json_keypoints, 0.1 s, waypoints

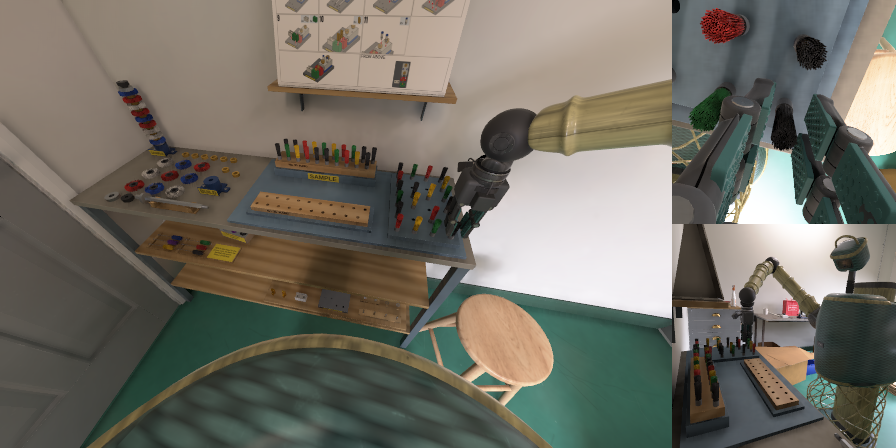R 573 -179 73, 0 0 -100, 4 -100 0, 25. Base. Camera 128 20 486, 66 17 -73, 25 -97 0
{"arm": {"points": [572.8, -179.1, 192.6, 571.8, -156.7, 72.6, 573.7, -201.2, 72.6]}, "base": [0.0, 0.0, 0.000]}

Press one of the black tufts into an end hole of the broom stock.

{"arm": {"points": [572.7, -179.7, 185.6, 572.2, -157.1, 65.6, 574.1, -201.6, 65.5]}}
